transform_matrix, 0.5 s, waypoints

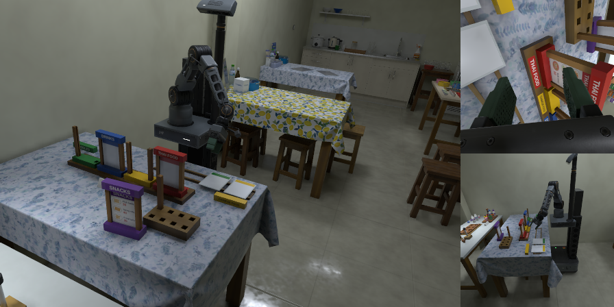R 378 391 211, 61 0 -79, 79 1 61, 61. Base. Camera 1617 1017 839, -83 -36 -42, -43 90 8
matrix: -0.010 0.789 0.615 0.378 1.000 0.011 0.001 0.391 -0.006 0.615 -0.789 0.211; gripper: 0.061
base: 0.000 0.000 0.000

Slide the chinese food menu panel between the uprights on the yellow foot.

matrix: -0.002 0.346 0.938 0.252 1.000 0.007 0.000 0.508 -0.006 0.938 -0.346 0.112
